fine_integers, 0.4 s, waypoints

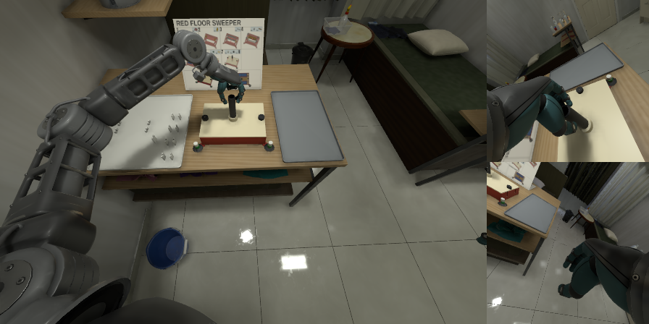R 451 -408 1076, 0 0 -100, 95 30 0, 36, tips 15 21 124, 24 72 126, 6 72 125, -10 41 66. L 643 322 1005, 0 1 -100, -73 68 0, 33, tips 14 -22 124, 23 -71 125, 6 -71 125, -10 -40 66. Base. Head 29 61. Camera 217 32 1442, 42 23 -88, 49 -87 0
45086,-40835,107629,-18562,-25325,-61,3589,1506,2145,12408,2396,7239,12570,592,7228,12535,-988,4055,6561,64266,32233,100533,-12473,28785,112,3321,1447,-2238,12418,2324,-7066,12510,581,-7052,12498,-985,-4000,6585,0,0,0,5091,10710

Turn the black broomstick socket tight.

45094,-40825,107620,-18567,-25327,-52,3695,1465,2066,12433,2398,7233,12572,600,7282,12537,-988,4046,6513,64275,32085,100544,-22129,22270,-11,3284,1461,-2189,12400,2318,-6944,12479,577,-7079,12485,-984,-4007,6555,-2,-4,3,5088,10710
